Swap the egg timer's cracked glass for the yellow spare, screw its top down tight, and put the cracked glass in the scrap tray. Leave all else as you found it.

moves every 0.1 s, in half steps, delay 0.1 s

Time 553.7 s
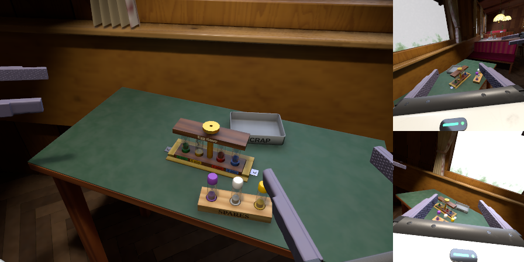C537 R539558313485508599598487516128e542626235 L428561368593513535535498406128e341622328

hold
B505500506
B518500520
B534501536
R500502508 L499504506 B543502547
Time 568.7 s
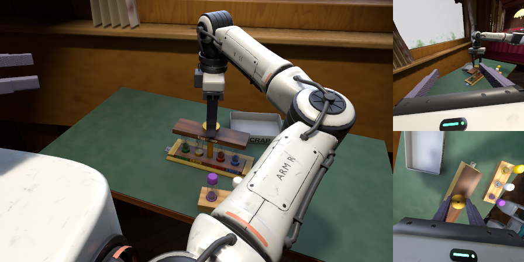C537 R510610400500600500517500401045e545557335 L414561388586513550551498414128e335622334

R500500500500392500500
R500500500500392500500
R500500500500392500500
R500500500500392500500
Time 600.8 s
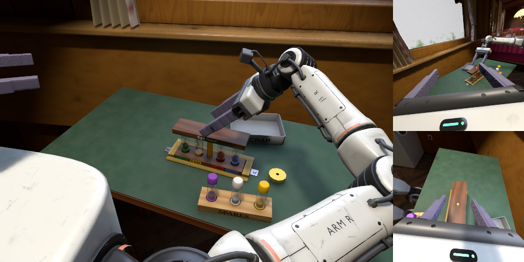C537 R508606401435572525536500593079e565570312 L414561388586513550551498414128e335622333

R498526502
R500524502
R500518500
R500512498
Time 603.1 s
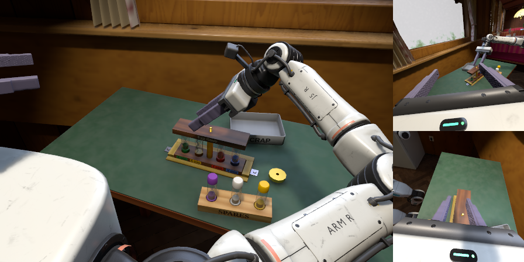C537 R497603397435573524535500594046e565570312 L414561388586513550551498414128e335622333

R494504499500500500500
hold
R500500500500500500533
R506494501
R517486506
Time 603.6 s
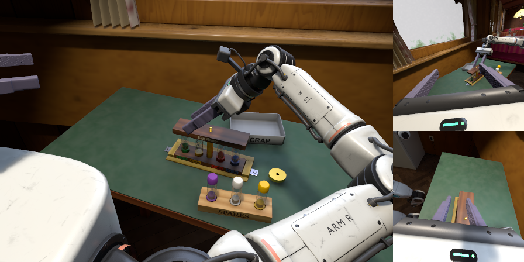C537 R496603397436573524535500594046e565570312 L414561388586513550551498414128e335622333

R534492511
R551506519
R549518519
R530522511
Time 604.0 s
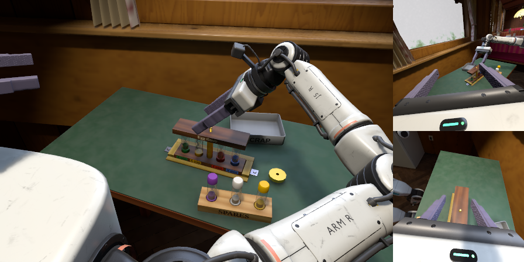C537 R506604401435572524535500594079e565570312 L414561388586513550551498414128e335622333

R513518505
R506508501500500500500
R502502500
hold
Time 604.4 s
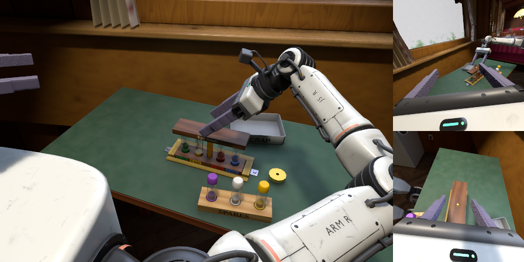C537 R508606401435572524535500594079e565571312 L414561388586513550551498414128e335622333

hold
R500506500
R500518500
R500526500
R500524500
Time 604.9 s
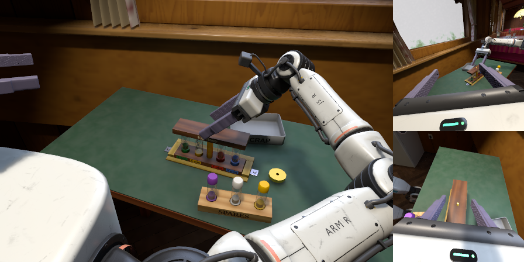C537 R508609401435572524535500594079e565572312 L414561388586513550551498414128e335622333

R500518500
R500514500
R500508500
hold
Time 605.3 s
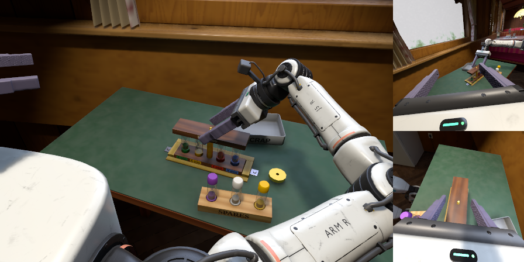C537 R508612401435572524535500594079e565574312 L414561388586513550551498414128e335622333

R502500500500498500467
hold
R500502500500500500500
hold
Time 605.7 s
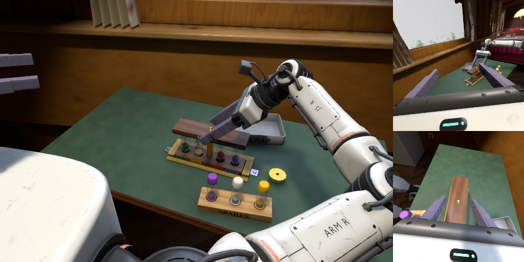C537 R508612401435572524534500594073e565574312 L414561388586513550551498414128e335622333

hold
hold
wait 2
R500486500
R500470500
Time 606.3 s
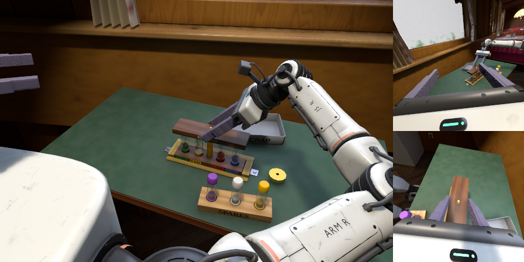C537 R508612401435572523534500594056e565573312 L414561388586513550551498414128e335622333

R498458502
R494458499
R479464492
R460472485
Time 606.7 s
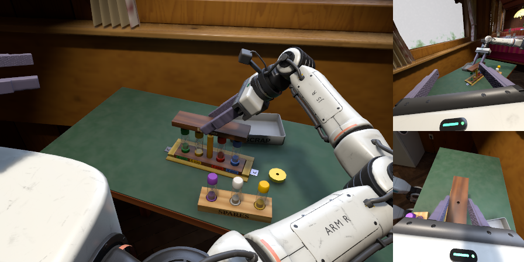C537 R506603400435573523534500594056e565570313 L414561388586513550551498414128e335622333

R443494482
R433516478
R432532475e503502495
R435538478e500508498
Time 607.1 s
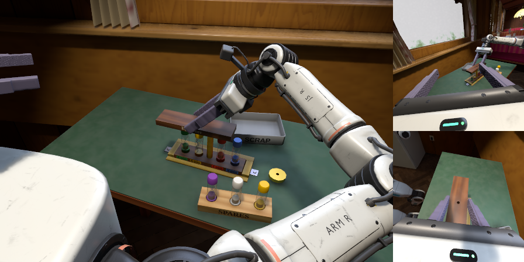C537 R493604397436573524534500594056e565570312 L414561388586513550551498414128e335622333

R433546478e497516503
R430554475500502502500
R428560474
R430564475500500500500
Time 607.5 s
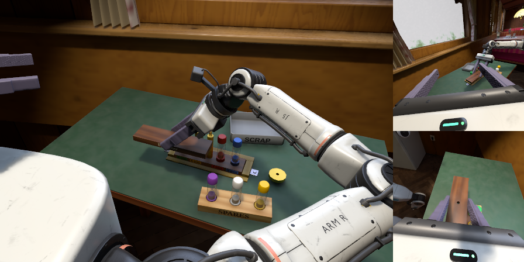C537 R478616392435572524535500594056e564575314 L414561388586513550551498414128e335622333

R434568476
R441566479
R458552485
R477536491
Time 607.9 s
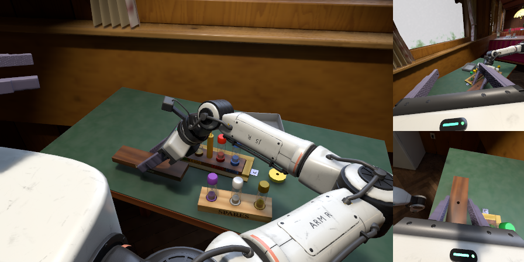C537 R463632387435572524535500594056e561580318 L414561388586513550551498414128e335622333

R493518496
hold
hold
R500498500
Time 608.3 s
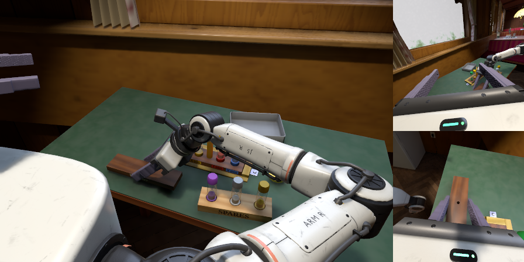C537 R462634386435572524535500594056e560581318 L414561388586513550551498414128e335622333

R500500500
R500506500500502500500
R500510500
R500510500
R500510500500500500524
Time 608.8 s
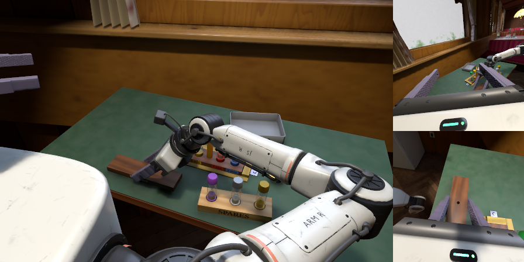C537 R462636386436572525536500593056e560582318 L414561388586513550551498414128e335622333

hold
hold
hold
hold
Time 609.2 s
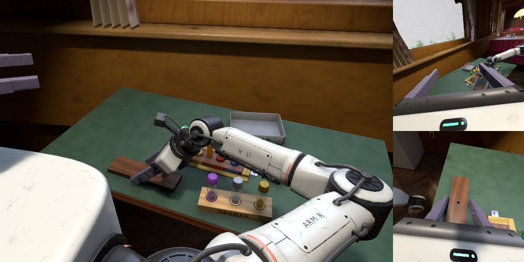C537 R462636386436572525536500593080e560582318 L414561388586513550551498414128e335622333

hold
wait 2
R500484500500500500462
R502466500
R507442504
